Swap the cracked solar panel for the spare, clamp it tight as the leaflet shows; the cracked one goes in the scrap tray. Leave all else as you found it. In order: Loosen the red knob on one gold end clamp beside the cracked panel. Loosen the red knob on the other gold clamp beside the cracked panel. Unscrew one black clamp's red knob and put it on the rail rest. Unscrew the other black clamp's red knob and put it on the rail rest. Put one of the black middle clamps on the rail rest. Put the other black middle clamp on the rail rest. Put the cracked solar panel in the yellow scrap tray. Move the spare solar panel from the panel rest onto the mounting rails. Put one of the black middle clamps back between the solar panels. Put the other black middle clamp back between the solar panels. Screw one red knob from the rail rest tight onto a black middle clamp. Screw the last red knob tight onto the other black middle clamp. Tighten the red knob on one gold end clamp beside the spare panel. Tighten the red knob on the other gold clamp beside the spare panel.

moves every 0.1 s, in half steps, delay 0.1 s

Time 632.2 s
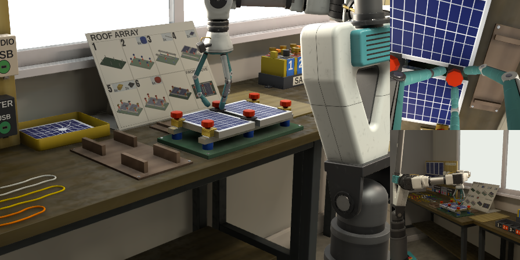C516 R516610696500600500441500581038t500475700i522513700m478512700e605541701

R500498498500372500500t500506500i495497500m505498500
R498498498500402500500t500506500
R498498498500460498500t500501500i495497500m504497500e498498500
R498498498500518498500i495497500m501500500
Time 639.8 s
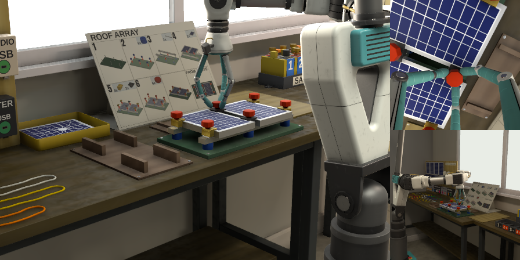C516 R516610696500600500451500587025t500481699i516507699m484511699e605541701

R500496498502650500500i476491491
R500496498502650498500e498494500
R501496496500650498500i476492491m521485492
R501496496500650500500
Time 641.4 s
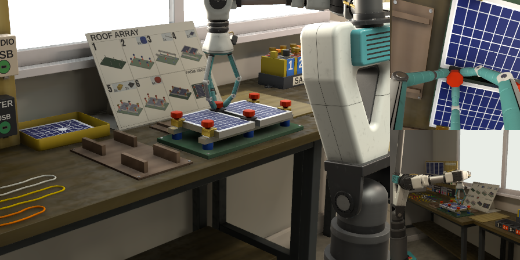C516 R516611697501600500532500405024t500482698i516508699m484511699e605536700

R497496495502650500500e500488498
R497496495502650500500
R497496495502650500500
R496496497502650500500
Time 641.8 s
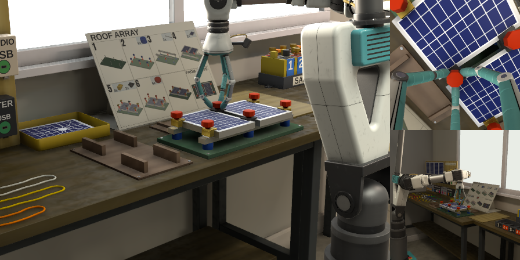C516 R516611696501600500452500412024t500482698i515508699m484511699e605534700

R496496497502638500500t500512496i482494494m516489494
R496496497500616502500t500501500i500500501m500500501
R496496497500582502500t500499500i501501500m499500500
R498496500500548500500t500499500i501501500m498501500
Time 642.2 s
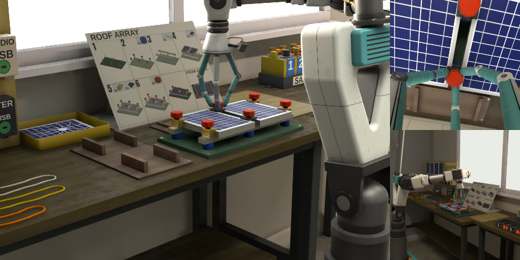C516 R516610696500600500405500467026t500480699i517508700m483511699e604533700

Rt500499499i500502499
Rt500499500i501502500m498501500
Rt500498500i501502500m498501500
Rt500498500i501502500m498501500
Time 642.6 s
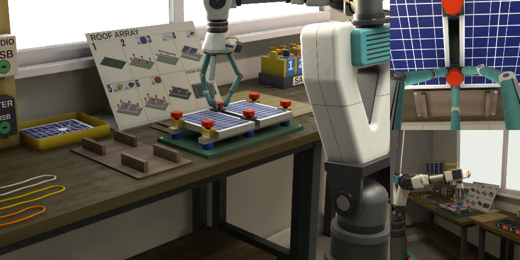C516 R516610696501600500402501482033t500477699i520510700m480512699e604533700

R501498496500496500500t500499500
R501498496500476500500i502502500e502500500
R501498496500450500500t500499501m499500500
R500498498500412502500
R500498498500382500500m499500500
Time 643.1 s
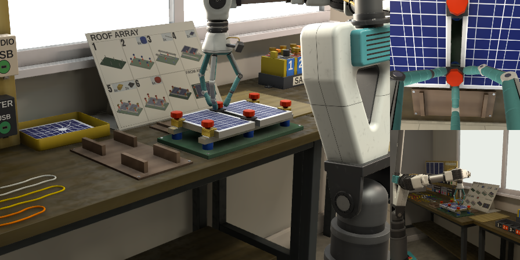C516 R516610696500600500406500467036t500476699i522512700m479513699e605533700

R500498498500362500500t500499500m499500500
R501498496500354500500e502512502
R499496496500352500500
R500496498500350500500
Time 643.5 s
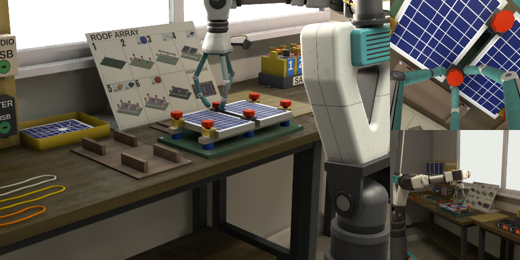C516 R516610696500600500453500412037t500475699i522512700m478513699e605535700

R500496498500350500500
R500498498500350500500e502512502
R501498496500350500500
R499498496500350502500
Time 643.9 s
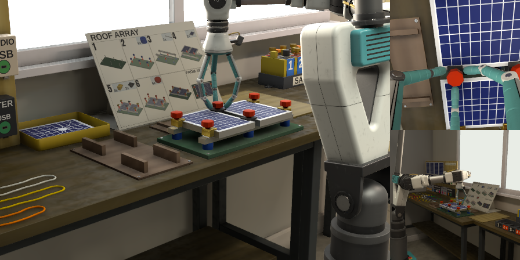C516 R516610696500600500534500406038t500475699i522512700m478513699e605536701

R499498496500350500500
R500498498500350500500e504506501
R500498498500350500500
R500498498500350500500
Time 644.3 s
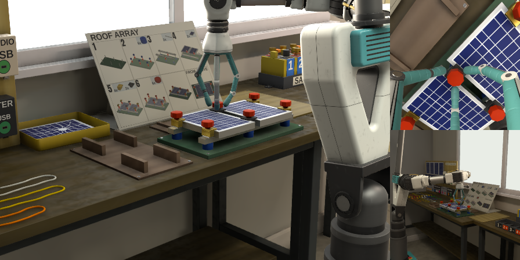C516 R516610696500600500588500453038t500475699i522512700m478513699e605538701

R501498496500350500500
R500498498500350500500
R499496496500350500500
R501496496500352502500e502508502
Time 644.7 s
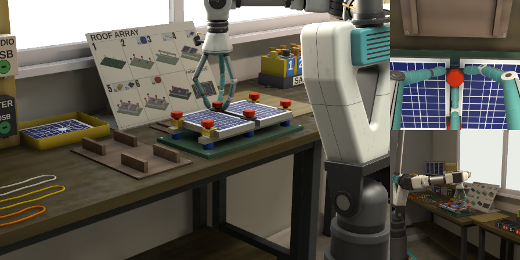C516 R516610696500600500590500543038t500475699i522512700m478513699e605539701

R501498496500352500500
R500498498500350500500
R500496498500350500500
R498496498500350500500e502506500
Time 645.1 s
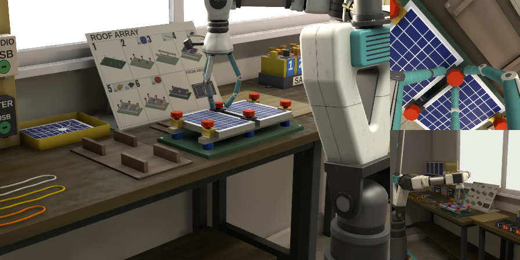C516 R516610696500600500539500592038t500475699i522512700m478513699e605540701

R500498498500350500500
R500498498500350500500
R501498496500350500500
R501498496500354500500t500503500i497499500m502499500
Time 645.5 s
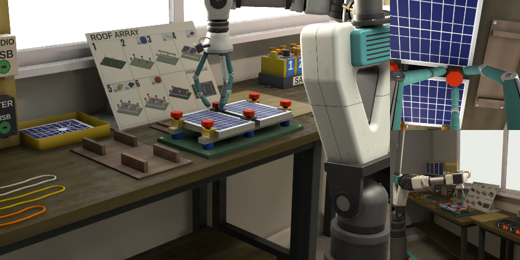C516 R516610696500600500449500586038t500475699i522512700m478513699e605541701

R499498496500374500500t500505500i495498500m504497500e502502500
R499498496500400500500
R498498498500436500500t500505500i495497500m504498500
Rt500499500i495497500m504498500
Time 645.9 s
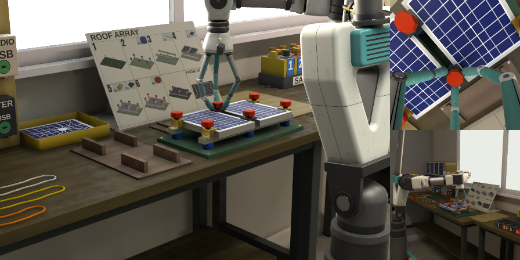C516 R516610696500600500406500535029t500478700i518510700m481510699e605541701

Rt500500499i499499500m500501500
Rt500516495i482489493m518490494
Rt500532488i464479482m535481483
Rt500542481i452472470m548473471
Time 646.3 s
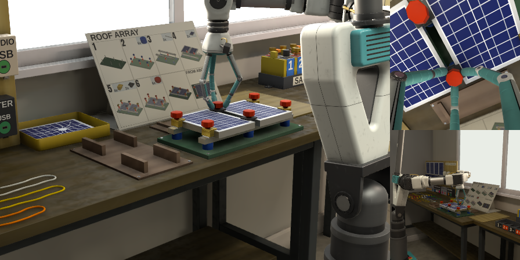C516 R516610696500600500403500526027t500479699i516509700m483509699e605541701

Rt500540482i452472470m547474472
Ri452471470
R499494496502512500500t500538483
R499494496500534500500
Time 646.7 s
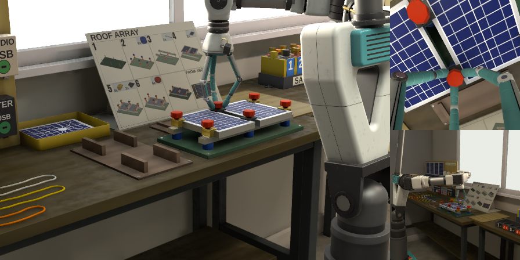C516 R516611696500600500403500526023t500482698i515510699m484508698e605541701

R499494496500568500500
R499494496500604500500
R499494496500630500500
R499494496500644500500i453470470m548476473
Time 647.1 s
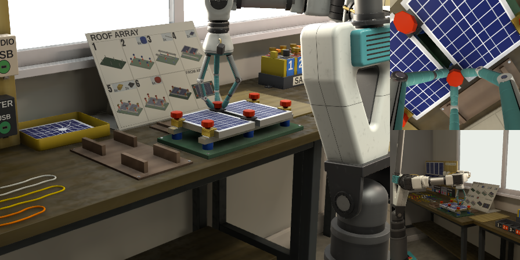C516 R516611696500600500415500553023t500482698i515510699m484508699e605541701

R498494498500648500500e498494500
R498494498500650500500
R498494498500650500500
R498494498500650500500
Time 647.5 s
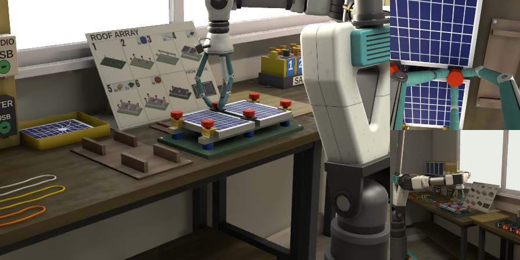C516 R516611696500600500480500598023t500482698i515510699m484508699e605541701

R498494498500650500500e502490498
R498494498500650500500
R498494498500650500500
R498494498500650500500
